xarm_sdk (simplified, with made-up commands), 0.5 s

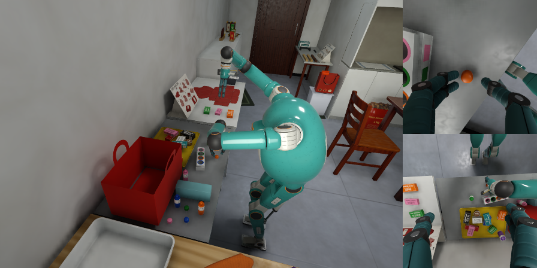R 406 -168 449, 0 0 -100, 0 100 0, 126, tips 0 -75 146, 12 74 147, -12 74 147. L 388 -33 39, 0 -1 -100, -90 -43 1, 40, tips 0 30 146, 12 -28 147, -12 -28 147. Base. Camera 254 1112 986, 18 -80 -57, -97 -24 3
right.set_servo_cartesian([406.4, -168.0, 448.7, -179.8, 0.1, 180.0])
right.set_gripper_position(850)
right.move_thumb(0.0, -74.9, 145.6)
right.move_index(11.5, 73.6, 146.7)
right.move_middle(-11.5, 73.6, 146.7)
left.set_servo_cartesian([388.3, -32.7, 38.9, 179.5, -0.6, -64.8])
left.set_gripper_position(271)
left.move_thumb(0.0, 29.5, 145.7)
left.move_index(11.5, -27.7, 146.7)
left.move_middle(-11.5, -27.7, 146.7)
base.move(0.0, 0.0, 0.0)

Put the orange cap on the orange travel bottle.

right.set_servo_cartesian([406.5, -168.3, 448.6, -179.8, 0.1, 180.0])
left.set_servo_cartesian([389.5, -29.0, 26.2, 179.5, -0.6, -64.8])
left.move_thumb(0.0, 29.4, 145.7)
left.move_index(11.5, -27.7, 147.0)
left.move_middle(-11.5, -27.7, 147.0)
base.move(-0.3, 0.0, 0.0)
